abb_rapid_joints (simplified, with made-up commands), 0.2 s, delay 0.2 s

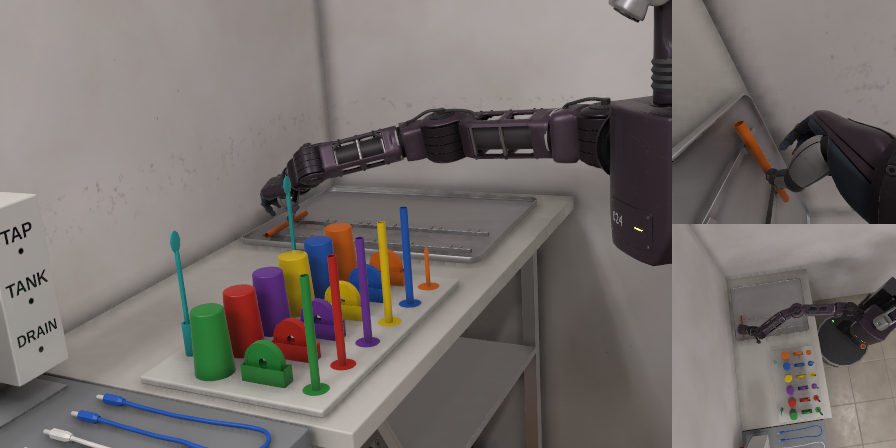R joints 86 55 -99 43 39 -56 45, 572 -626 44, -15 -52 -84, 75 -62 24, 17, tips 13 19 104, 13 60 105, 6 37 62, -8 34 56, -18 32 50. Torso joints 524. Base. Camera 765 1157 555, -16 -94 -29, -98 20 -9
MoveAbsJ [86.2,54.7,-98.6,43.0,38.9,-55.5,44.6], v10, fine, tool0;
g_MoveTo 17.4;
Set_thumb [12.5,18.7,104.3];
Set_index [13.0,60.2,105.1];
Set_middle [5.7,37.0,62.1];
Set_ring [-8.3,34.1,55.5];
Set_little [-18.1,32.4,50.3];
Set_torso [523.9];
Set_base [0.0,0.0,0.0];

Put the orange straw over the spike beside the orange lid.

MoveAbsJ [84.7,54.6,-98.6,42.7,38.4,-54.5,45.9], v40, fine, tool0;
g_MoveTo 11.5;
Set_thumb [12.5,22.7,104.3];
Set_index [13.0,56.2,105.1];
Set_middle [5.7,37.0,62.2];
Set_ring [-8.5,34.2,54.9];
Set_little [-17.8,32.9,50.0];
